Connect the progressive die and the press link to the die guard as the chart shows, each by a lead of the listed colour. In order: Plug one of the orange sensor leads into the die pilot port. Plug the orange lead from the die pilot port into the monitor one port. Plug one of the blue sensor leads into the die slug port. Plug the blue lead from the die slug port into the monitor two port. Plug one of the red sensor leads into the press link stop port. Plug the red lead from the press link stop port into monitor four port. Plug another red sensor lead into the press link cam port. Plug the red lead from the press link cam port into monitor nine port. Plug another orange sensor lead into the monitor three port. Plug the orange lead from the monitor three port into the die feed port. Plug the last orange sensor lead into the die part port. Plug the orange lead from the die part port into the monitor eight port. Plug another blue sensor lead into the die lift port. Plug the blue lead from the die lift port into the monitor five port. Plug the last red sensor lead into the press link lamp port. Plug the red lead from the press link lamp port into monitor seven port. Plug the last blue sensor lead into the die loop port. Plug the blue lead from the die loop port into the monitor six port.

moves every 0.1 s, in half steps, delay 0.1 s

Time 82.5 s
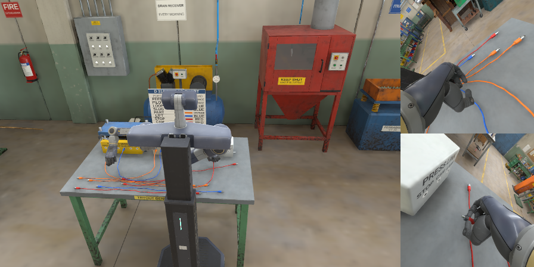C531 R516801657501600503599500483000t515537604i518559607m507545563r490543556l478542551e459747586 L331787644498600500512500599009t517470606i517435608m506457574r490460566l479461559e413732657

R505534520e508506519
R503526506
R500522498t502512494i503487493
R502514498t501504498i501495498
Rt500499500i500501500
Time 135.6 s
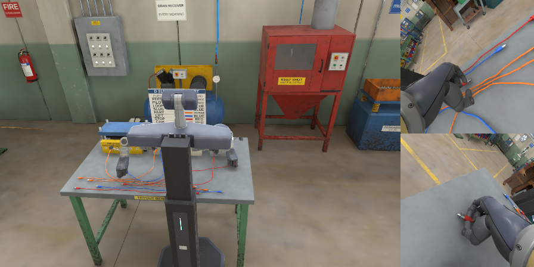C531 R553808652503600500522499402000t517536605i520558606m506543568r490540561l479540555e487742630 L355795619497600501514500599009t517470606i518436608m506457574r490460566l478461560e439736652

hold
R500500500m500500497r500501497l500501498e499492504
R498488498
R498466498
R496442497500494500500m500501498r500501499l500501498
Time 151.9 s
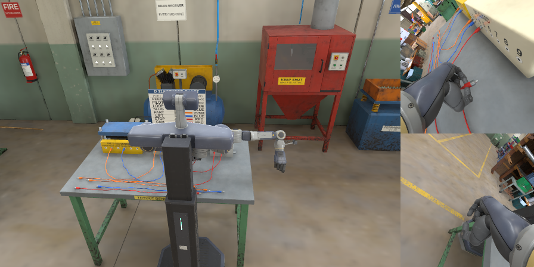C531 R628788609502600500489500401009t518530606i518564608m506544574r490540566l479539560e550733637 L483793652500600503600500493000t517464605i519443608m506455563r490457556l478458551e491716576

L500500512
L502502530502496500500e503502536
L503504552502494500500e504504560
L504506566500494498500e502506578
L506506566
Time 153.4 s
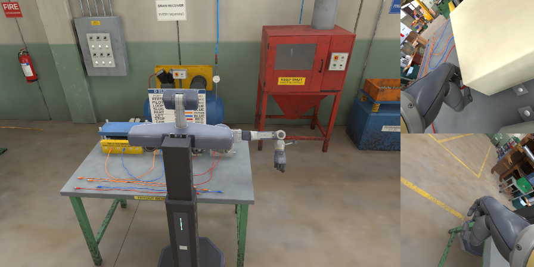C531 R628787609502600500489500401009t518530606i518564608m506544574r490540566l479539560e550733637 L486796678500600504600500498000t516464605i519442608m506455563r490457556l478458551e488720605

L502498518
L503498520
L503496522
hold
hold
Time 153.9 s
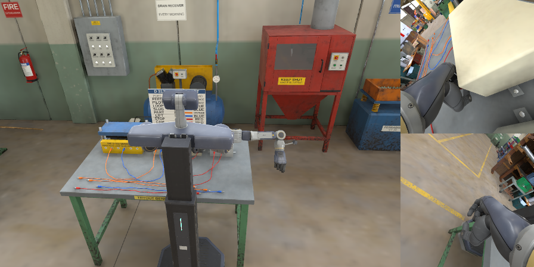C531 R627787609502600500489500401009t518530606i518564608m506544574r490540566l479539560e550733637 L486796680500600504600500499000t514463605i518442609m506455563r490457556l478458551e487721608

hold
hold
L498500502
L497500492500500500500t504487493i503516490
L497500490t501495498i501506497
Lt499500500i499500500
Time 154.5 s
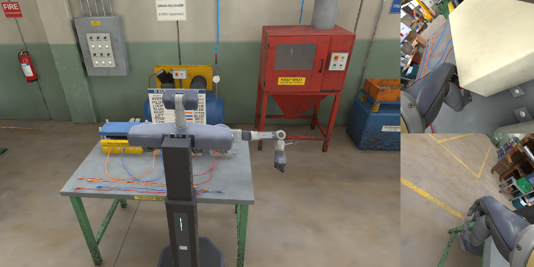C531 R628788609502600500489500401009t518530606i518564608m506544574r490540566l479539560e550733637 L486796680500600504600501499000t516464605i519442609m506455563r490457556l478458551e488721606

Lt499502500i499498500
Lt499502501i500498500
L497500494
Lt499501500
Lt500500499
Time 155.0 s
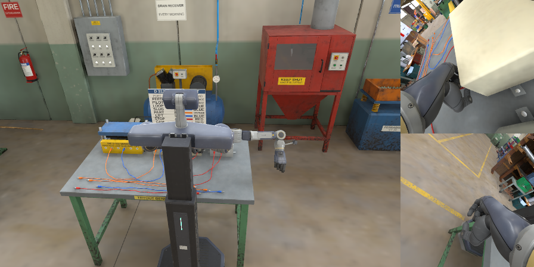C531 R628788609502600500489500401009t518530606i518564608m506544574r490540566l479539560e550733637 L486796679500600504600500499004t514466606i518439609m506455563r490457556l478458551e488721606

L498498498
L497488494t500498499
L495476489t500502500i499496499m500500501r500501501l500500501
L483460478500496500500t501503501m500501505r500502503l501502503e511474478
L464452470500490500500t502503501m500500506r500503504l501503504e512466470
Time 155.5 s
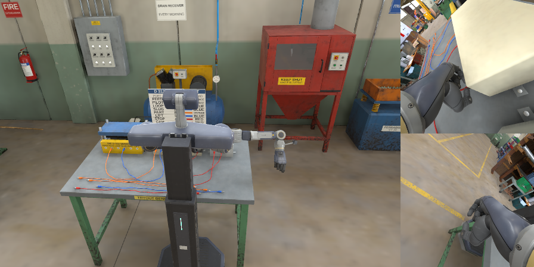C531 R628788609502600500489500401009t518530606i518564608m506544574r490540566l479539560e550733637 L485793677500600504600500499006t514467605i518437609m506456564r490457557l478458552e489720604

L435466468500482500500t502502501i500500499m500500506r500501506l501503504e509476473
L411484467500476500500t502501501m500500506r500501504l500500505e504488481
L401494466500472500500t501501501e502490488
L399494469500472500500r500500502l500499503e501492496
L399496469500472500500m500500501r500500502e499500508
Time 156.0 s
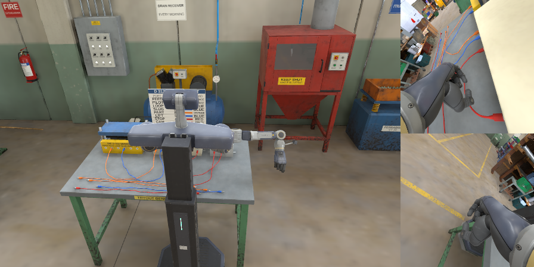C531 R627788609502600500489500401009t518530606i518564608m506544574r490540566l479539560e550733637 L461787668500600504597500522009t517470607i518436608m506456573r490460563l478461559e491713596

L399494471500472500500m500500501r500500502e498498514
L399498471500472502500r500500502e497498523
L399498471498472502500e494502533
L398500473498470500500e491506541
R496498499 L398502473500470500500e488508548
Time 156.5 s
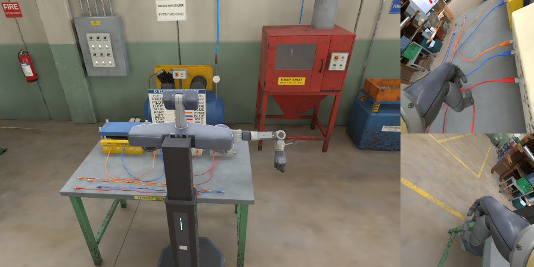C531 R628787609502600500489500401009t518530606i518564608m506544574r490540566l479539560e550733637 L434786660499600503588500548009t517470607i518436608m506456574r490460566l478460560e490713603

R486500498500502500500 L398502473500472500500e483508557
R473498495 L398502475500472500500e478506565
R453498492 L398504477500470500500e471512572
R430500491500502500500 L398506477500470500500e464512577
R412500489 L396506477500472502500e456514578
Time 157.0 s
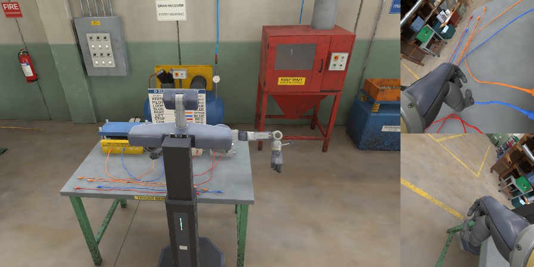C531 R618788608502600500488500401009t518530606i518564608m506544574r490540566l479539560e541735640 L406787654498600502571499571009t517470607i518436608m506456574r490460566l478460560e483715621

R401502486500504500500 L396506477500472502500e448514579
R399502487 L398504477500472500500
R399504487500504500500e407516498 L398504477500472500500
R399506487e408510494 L398504477500470500500
R399508487500504502500e407510486 L398506477500470500500
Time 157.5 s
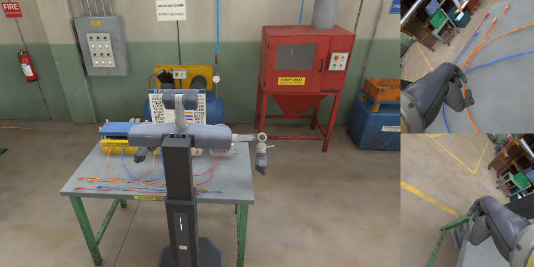C531 R590789605503600500485500401009t518530606i518564608m506544574r490540566l479539560e514740640 L377789648498600501548500588009t517470607i518436608m506456574r490460566l478460560e464719644

R399512487e408508477 L398506477500472500500
R401514484498504502500e406504472 L398504477500472502500
R401516484e407502466 L400504475500472502500
R403520486500504502500e406496460 L402504476500472500500
R404522488e409490453 L410504477500474500500
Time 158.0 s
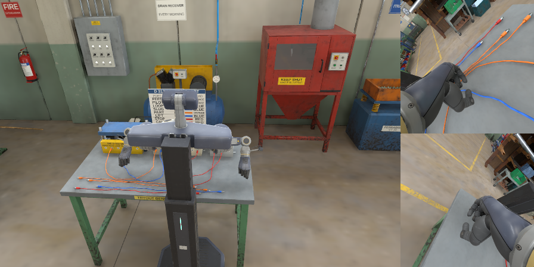C531 R563794601503600500482500402009t518530606i518564608m506544574r490540566l479539560e487741631 L349790642498600500522500597009t517470607i518436608m506456574r490460566l478460560e433722658

R406520488500504502500e413484449 L423504482502478502500
R416518489e425480449 L446502487502484502500
R430516489e440478455 L468498490500490502500
R455514492500502502500 L489498493
R477508495
